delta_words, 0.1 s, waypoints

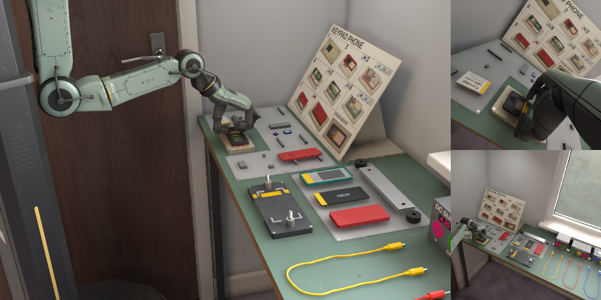R 4 645 1382, 0 100 0, 98 0 22, 21, tips 22 28 129, 23 84 131, 8 52 90, -13 48 79. Camera 667, -2 45 89, 100 4 0

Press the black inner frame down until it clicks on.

R down 1 tipaway 1 close 5t500502500i501495500m500500500r500500500
